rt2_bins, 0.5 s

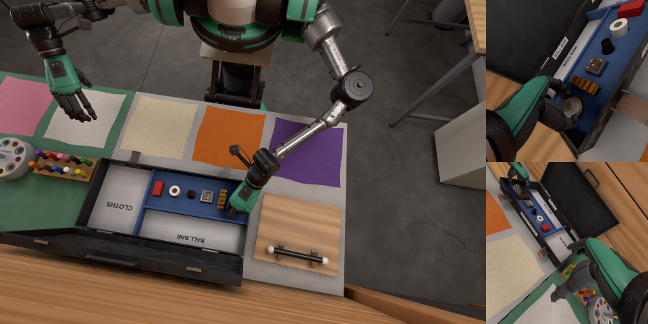R 423 -370 1060, 0 0 -100, 91 42 0, 96, tips 15 -12 123, 21 106 124, 4 106 125, -13 107 122, -28 104 102. L 613 108 853, 1 1 -100, -87 49 0, 48, tips 15 -15 124, 23 -78 125, 6 -79 125, -10 -41 66, -22 -39 59. Base. Camera 774 134 1687, -35 -4 -94, -16 99 1

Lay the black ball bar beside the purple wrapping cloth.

0 128 128 128 128 128 128 0 128 128 128 128 128 128 128 128 128 128 128 128 128 128 128 142 155 172 127 122 139 144 129 123 128 128 130 128 128 130 128 128 128 127 128 128 128 128 128 128
